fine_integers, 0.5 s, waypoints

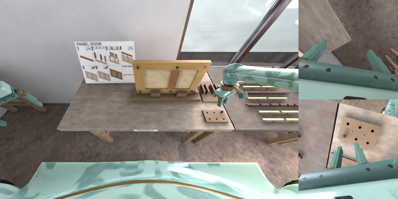R 449 -435 107, -18 -25 -95, -48 87 -14, 32. L 302 496 263, 1 0 -100, -71 70 -1, 108. Base. Head 0 55. Camera 122 0 611, 57 0 -82, 0 -100 0
44944,-43507,10697,6891,-28025,2942,3171,30215,49615,26301,-12062,28970,-80,10796,0,0,0,13,9608

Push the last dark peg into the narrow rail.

43689,-47180,8215,6831,-25468,1941,3171,30216,49651,26279,-12063,28972,-78,10796,-1,-1,0,15,9606
